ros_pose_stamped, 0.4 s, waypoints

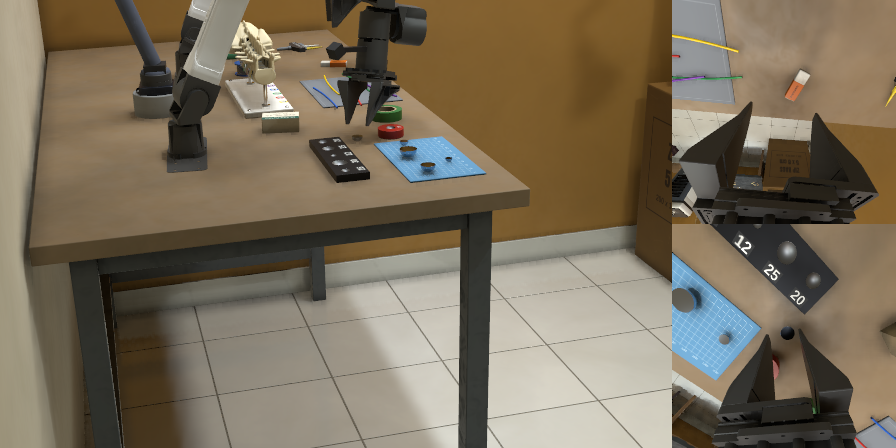R 369 -297 43, -14 -24 -96, -86 50 1, 36. L 396 295 117, 2 1 -100, -3 100 1, 75. Camera 125 -2072 548, 10 92 -37, 99 -12 -3
right_pose: {position: {x: 0.3690, y: -0.2972, z: 0.0434}, orientation: {x: 0.494, y: -0.858, z: 0.067, w: 0.122}}
right_gripper: {position: 0.0358}
left_pose: {position: {x: 0.3961, y: 0.2953, z: 0.1166}, orientation: {x: -0.013, y: 1.000, z: 0.005, w: 0.010}}
left_gripper: {position: 0.0750}

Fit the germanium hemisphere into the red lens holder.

right_pose: {position: {x: 0.3674, y: -0.2938, z: 0.0196}, orientation: {x: 0.492, y: -0.860, z: 0.065, w: 0.116}}
left_pose: {position: {x: 0.3961, y: 0.2952, z: 0.1166}, orientation: {x: -0.013, y: 1.000, z: 0.005, w: 0.010}}
